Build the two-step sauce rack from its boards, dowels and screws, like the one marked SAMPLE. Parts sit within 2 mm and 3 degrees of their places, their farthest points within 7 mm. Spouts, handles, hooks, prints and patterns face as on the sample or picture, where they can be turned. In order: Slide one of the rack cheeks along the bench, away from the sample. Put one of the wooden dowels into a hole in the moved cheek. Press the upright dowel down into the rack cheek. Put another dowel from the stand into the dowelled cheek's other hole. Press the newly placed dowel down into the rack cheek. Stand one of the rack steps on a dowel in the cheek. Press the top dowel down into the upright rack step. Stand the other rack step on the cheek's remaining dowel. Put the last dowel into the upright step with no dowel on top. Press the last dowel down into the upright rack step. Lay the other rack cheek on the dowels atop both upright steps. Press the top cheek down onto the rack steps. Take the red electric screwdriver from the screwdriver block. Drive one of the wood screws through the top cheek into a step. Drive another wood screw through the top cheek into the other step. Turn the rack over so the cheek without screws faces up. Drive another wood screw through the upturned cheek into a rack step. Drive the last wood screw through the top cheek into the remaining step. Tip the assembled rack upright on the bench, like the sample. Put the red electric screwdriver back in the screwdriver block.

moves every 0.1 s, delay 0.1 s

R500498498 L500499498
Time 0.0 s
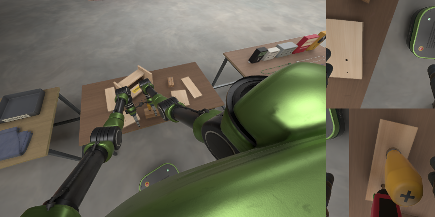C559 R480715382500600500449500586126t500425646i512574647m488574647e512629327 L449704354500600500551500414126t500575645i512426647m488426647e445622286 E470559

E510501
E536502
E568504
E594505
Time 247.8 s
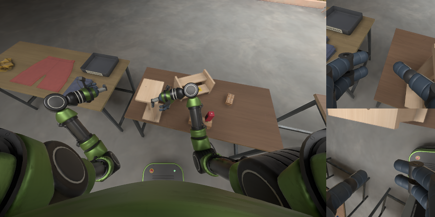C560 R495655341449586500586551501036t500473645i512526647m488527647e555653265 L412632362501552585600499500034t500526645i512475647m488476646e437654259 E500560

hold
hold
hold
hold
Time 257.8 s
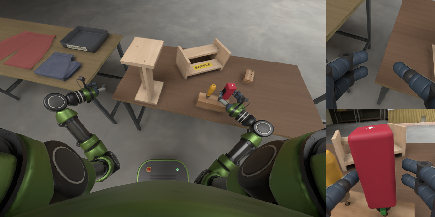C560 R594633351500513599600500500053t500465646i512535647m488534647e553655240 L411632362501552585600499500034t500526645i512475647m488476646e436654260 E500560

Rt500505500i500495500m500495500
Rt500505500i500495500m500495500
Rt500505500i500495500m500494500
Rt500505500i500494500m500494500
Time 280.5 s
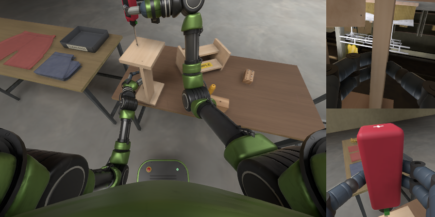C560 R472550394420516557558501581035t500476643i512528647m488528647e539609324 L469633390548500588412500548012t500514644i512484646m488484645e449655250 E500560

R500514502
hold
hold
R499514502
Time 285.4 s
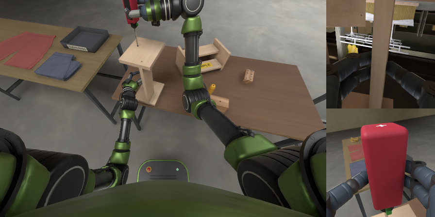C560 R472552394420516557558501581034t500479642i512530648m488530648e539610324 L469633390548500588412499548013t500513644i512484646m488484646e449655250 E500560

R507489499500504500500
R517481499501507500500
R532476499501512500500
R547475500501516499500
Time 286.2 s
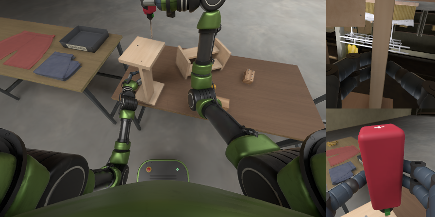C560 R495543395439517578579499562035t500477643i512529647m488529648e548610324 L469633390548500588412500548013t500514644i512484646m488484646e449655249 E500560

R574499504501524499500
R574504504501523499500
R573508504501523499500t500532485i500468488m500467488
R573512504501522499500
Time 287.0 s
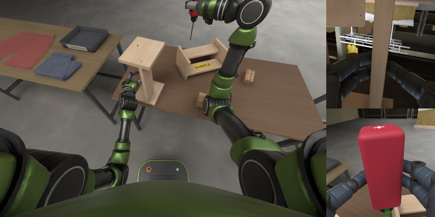C560 R545551399484518597599497517035t500477643i512529647m488529648e566620318 L469633390548500588412500548013t500514644i512484646m488484646e449655249 E500560

R568528503501518499500
R567530503501517499500
R567532503501516500500
R567533504501516500500
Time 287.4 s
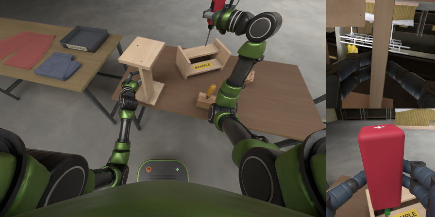C560 R566561401502517599600496499035t500477643i512529647m488529648e573627310 L469633390548500588412500548013t500514644i512484646m488484646e449655249 E500560

R566533504501515500500
R566534504501514500500
R566534504501514500500t500532484m500468488
R566535504501513500500
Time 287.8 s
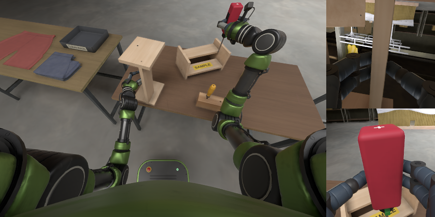C560 R587572403517516597599496484035t500477643i512529647m488529648e579633302 L469633390548500588412500548013t500514644i512484646m488484646e448655249 E500560

R565535504501513500500
R565535504500513500500
R565534505500513501500
R566533505501512501500
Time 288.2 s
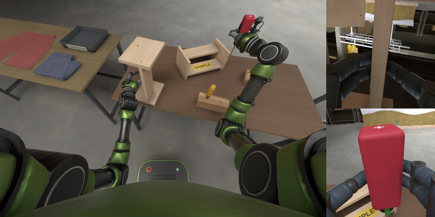C560 R606582405528516595596497472035t500477643i512529647m488529648e582637295 L469633390547500588412500547013t500514644i512484646m488484646e448655249 E500560

R566533505501512501500
R567533505501511500500
R566532506501511500500
R566532506501511501500
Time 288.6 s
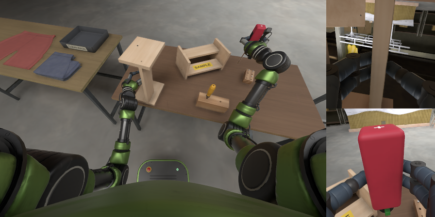C560 R627593407539515591592498461035t500477643i512529647m488529648e587638292 L469633390547500588412500547013t500514644i512484646m488484646e448655249 E500560

R567531506500511501500
R567531506500511501500
R567530507500511501500
R566529507501510501500
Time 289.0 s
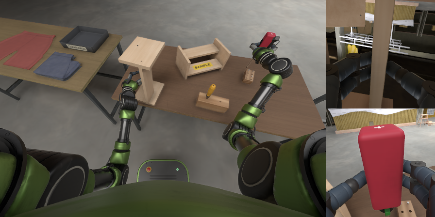C560 R648603410549516586587499451035t500477643i512529647m488529648e592636291 L469633390547500588412499547013t500514644i512484646m488484646e448655249 E500560

R562527506501510501500 Lt500482491i500513495m500513495
R555524505501509501500
R543517504t500533483i500469488
R529511502500505500500
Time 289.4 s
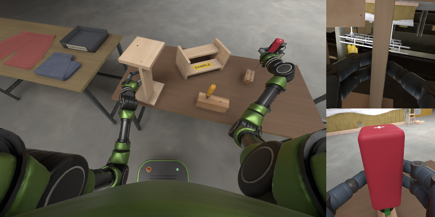C560 R668612412557515581581500442035t500477642i512529647m488529648e598632293 L469633390547500588412499547013t500514644i512484646m488484646e448655249 E500560

R516505501
Lt500480490i500514495m500514494
R502498499
hold
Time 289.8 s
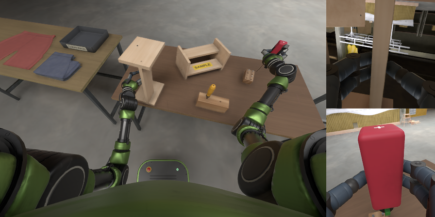C560 R671613412559515579580500440035t500477642i512529647m488529648e599630294 L469633390547500588412499547013t500514644i512484646m488485645e448655249 E500560

hold
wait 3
R497497499
hold
R497497499
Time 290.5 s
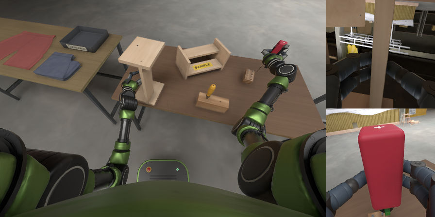C560 R671613412559516579580500440035t500477642i512529647m488529648e599630294 L469633390547500588412499547013t500514644i512484646m488485645e448655249 E500560

hold
R498497499
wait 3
R498502499499500501500
R498506499498500502500
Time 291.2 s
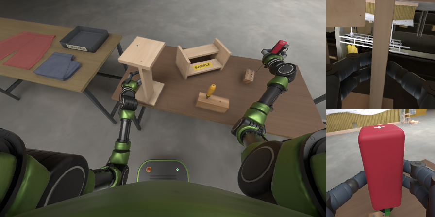C560 R671613413559516579580500440035t500477642i512529647m488529648e599630294 L469633390547500588412499547013t500514644i512484646m488485645e448655249 E500560

R497513500497500503500
R497517501496500503500
R497517501496500503500
R498514500497500503500
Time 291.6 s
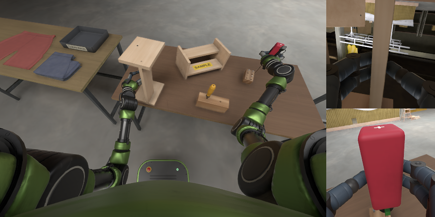C560 R670619413558521578580501440035t500477642i512529647m488529648e599630294 L469633390547500588412499547013t500514644i512484646m488485645e448655249 E500560

R498508499
hold
hold
hold
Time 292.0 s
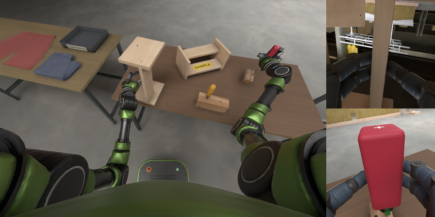C560 R670621413558523578580501440035t500477642i512529647m488529648e599630294 L469633390547500588412499547013t500514644i512484646m488485645e448655249 E500560

hold
R499498499501500499500
R499499499501500498500
R499500498502500496500
R499500498503499495500t500533482i500469489m500468489
R499500498503499495500
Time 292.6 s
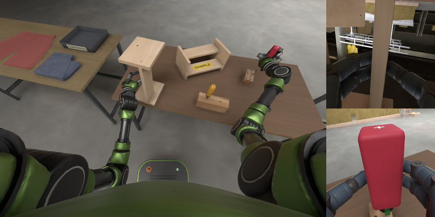C560 R670622413558520579580500440035t500477642i512529647m488529648e598631294 L469633390547500588412499547013t500514644i512484646m488485645e448655249 E500560

R499500498503499496500
hold
hold
hold
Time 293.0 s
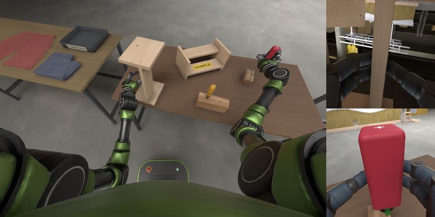C560 R670622413558516580581499441035t500477642i512529647m488529648e598632293 L469633390547500588412499547013t500514644i512484646m488485645e448655249 E500560

hold
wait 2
R499498499501501500500
R499499499
R499500499
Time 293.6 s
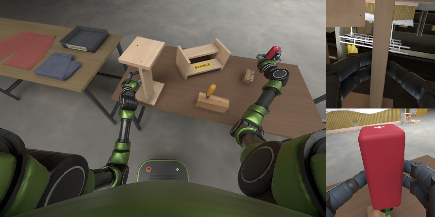C560 R670622413559516579580499441035t500477642i512529647m488529648e598632293 L469633390547500588412499547013t500514644i512484646m488485645e448655249 E500560

R499501498
R499502498
R499503498
R499504498
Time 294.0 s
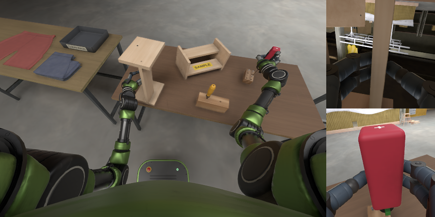C560 R670624413559516579580499440035t500477642i512529647m488529648e598632293 L469633390547500588412499547013t500514644i512484646m488485645e448655249 E500560

R499505498
R499507498
R499509499499500501500
R499510499
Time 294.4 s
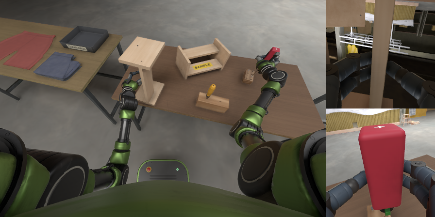C560 R670624413559515579580499440035t500478642i512529647m488529648e598632293 L469633390547500588412500547013t500514644i512484646m488484645e449655250 E500560

R500511499
R500512499498500501500
R500509499
R500508499
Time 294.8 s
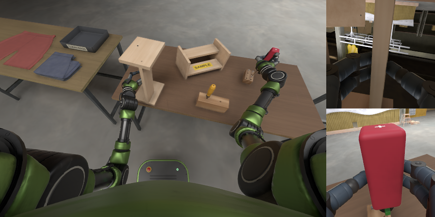C560 R670625414559515579580499440035t500478642i512530648m488530648e598632293 L469633390547500588412500547013t500514644i512484646m488484645e449655250 E500560

R500505499499500501500t500533481
R500500499
R500495499500500500500
R500488499
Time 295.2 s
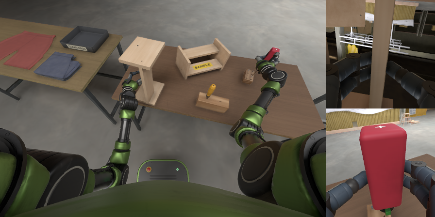C560 R670624413559516579580499440034t500478642i512530648m488530648e598632293 L469633390547500588412500547013t500514644i512484646m488484645e449655250 E500560

R499481499
R499473499501500499500
R498470498
R499469498
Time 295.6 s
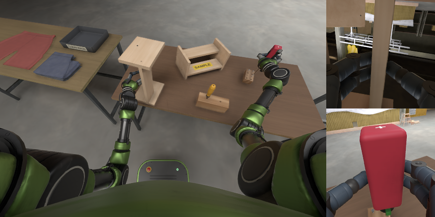C560 R670617413559515579580499440034t500478642i512530648m488530648e598631293 L469633390547501588412499547013t500514644i512484646m488484645e448655249 E500560

R499470499
R499475499
R499481499
hold
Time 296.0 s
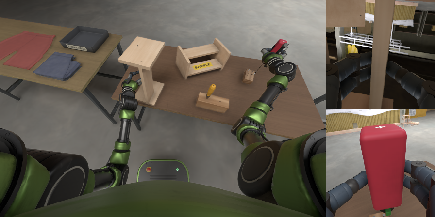C560 R670611413559515579580499440034t500478642i512530648m488530648e599630295 L469633390547501588412499547013t500514644i512484646m488484645e448655249 E500560

R499493498
hold
hold
hold
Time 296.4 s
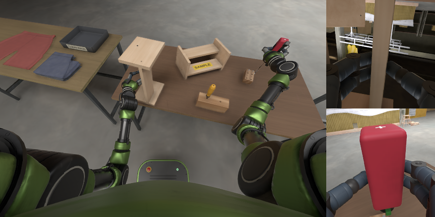C560 R670610413559515579580499440034t500478642i512530648m488530648e599629295 L469633390547501588412499547013t500514644i512484646m488484645e448655249 E500560

Lt500479489m500513495
R498498498 Lt500484493i500511497m500510497
R494496497500499500500 Lt500494498i500504499m500504499
R487493495500498500500 Lt500501500i500499500m500499500
R475487491500495500500 Lt500502500i500498500m500498500
R463482487500492499500 Lt500503500i500497500m500497500
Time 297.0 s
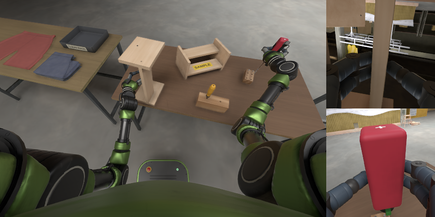C560 R666608412557515581582499443034t500478642i512530648m488530648e598631294 L469633390547500588412499547017t500517645i512483646m488483646e448655249 E500560

R451475484501490499500 Lt500503500i500496500m500496500
R442472481501488499500 Lt500508500i500494500m500495500
R436469479501487499500 Lm500495500
R434468479500486499500 Lt500505501m500496501
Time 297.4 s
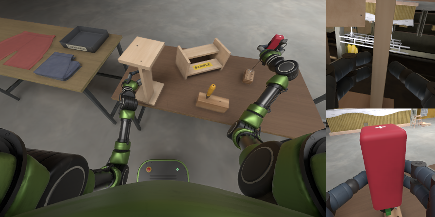C560 R648600407546514588588498453034t500478642i512530648m488530648e594635291 L469633390547500588412499547030t500524645i512477646m488477646e448655249 E500560

R433467479500485499500 L497499495
R434466479500485499500 L495499489t500501501
R434466479501486499500 L492499479
R434465480501486499500 L488499471
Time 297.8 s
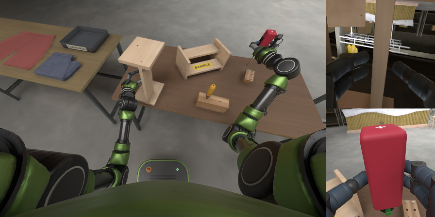C560 R628590401533514594594498467034t500478642i512530648m488530648e589638289 L467633386547501588412499547033t500525646i512476646m488476647e448655247 E500560

R434465480500486499500 L481498465500499500500
R434464481500485500500 L475497461500498501500
R434464482500485500500 L473495458501497502500
R435463482500486499500 L475494454501496502500
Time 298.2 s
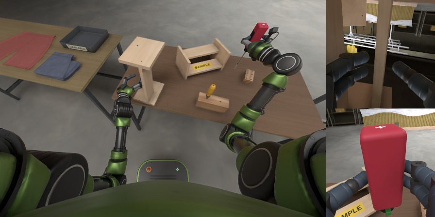C560 R607580395518514597598498482034t500478641i512530648m488530648e587638291 L461632375545501589411498545033t500525646i512476646m488476647e447655235 E500560

R435463482500486499500 L485495448501495502500
R436462482500486499500 L498497443501495501500t500501500i500499501m500499500
R436462483500485500500 L515500443500495501500
R436462483500485500500 L527501449500495499500i500499500
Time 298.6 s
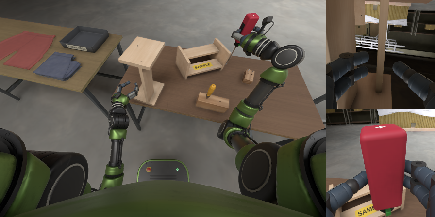C560 R590570391505514599600497495034t500478641i512530648m488530648e585636296 L459632360541502591409497541034t500526646i512475647m488475647e446652218 E500560

R436462484500485499500 L535502462501495498500
R436463485500485499500 L536502476501495498500
R436463485500485499500 L531501489501496498500
R436463485500485500500 L523501498501497498500
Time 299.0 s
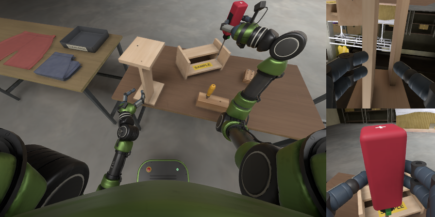C560 R567557386488514598599496513034t500478641i512530648m488530648e582630305 L471633351535501594407499535034t500526646i512475646m488475647e435649213 E500560

R436463483500485500500 L514500501
R435464483500485500500
R435465483500484500500
R434467483500483500500
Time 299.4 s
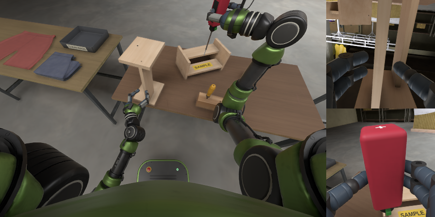C560 R546546381472514595596496529034t500478641i512530648m488530648e576623314 L474633351534500594406499534034t500526646i512475646m488475647e434650216 E500560

R434469483500483500500
R433471482500483500500
R432473481499482500500
R432475481499482500500
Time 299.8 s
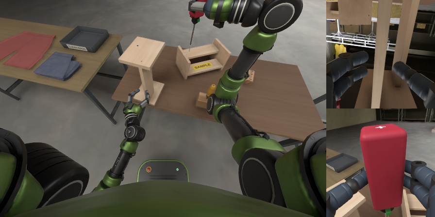C560 R528539377457515589590496544034t500478641i512530648m488530648e566615322 L474633351535500594406500535034t500526646i512475646m488475647e434650216 E500560

R431478480499481500500
R431481480500481500500
R431485479500480501500
R431488478500480501500
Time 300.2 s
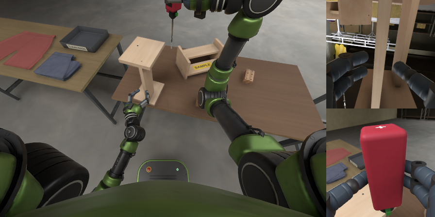C560 R503532370438515577577497563034t500478641i512530648m488530648e554609326 L474633351535500594406500535034t500526646i512475646m488475647e434650216 E500560

R433492478499480501500
R436496479499481501500
R447503482500484501500
R459510485500487501500
